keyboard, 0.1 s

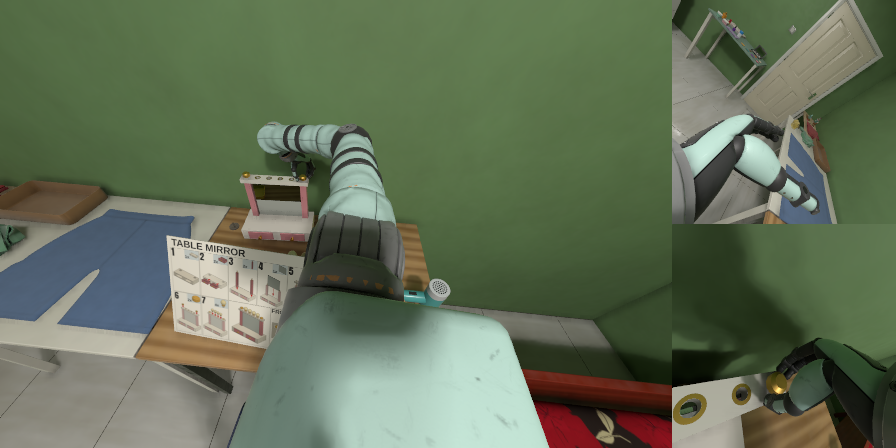R -101 469 710, 0 100 0, 79 0 62, 31, tips 12 17 104, 18 61 105, 4 61 105. L -405 358 -122, -32 -1 95, 91 -29 31, 81, tips 13 10 103, 18 -89 104, 3 -89 105. Base. Head -80 45. Camera 721, 3 71 71, 100 -5 0

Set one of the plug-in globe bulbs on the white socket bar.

R> d1 r11 s1 z10 thumb 0 -4 0 index 0 4 0 middle 0 3 0
